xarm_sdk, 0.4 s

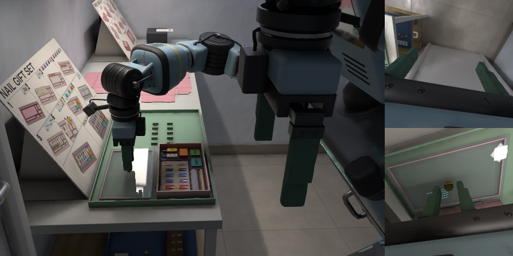R 605 -188 44, 0 0 -100, 0 -100 0, 30. L 387 261 332, 0 0 -100, 0 100 0, 110. Base. Camera 494 582 536, -5 -88 -46, -100 5 2
right.set_servo_cartesian([604.6, -187.5, 43.6, -179.9, 0.0, 0.1])
right.set_gripper_position(234)
left.set_servo_cartesian([386.9, 261.0, 332.4, -180.0, 0.1, 180.0])
left.set_gripper_position(850)
base.move(0.0, 0.0, 0.0)

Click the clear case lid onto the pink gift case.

right.set_servo_cartesian([604.7, -186.6, 30.0, -179.9, 0.0, 0.1])
left.set_servo_cartesian([387.0, 261.0, 332.4, -180.0, 0.0, 180.0])
base.move(0.1, 0.0, 0.0)
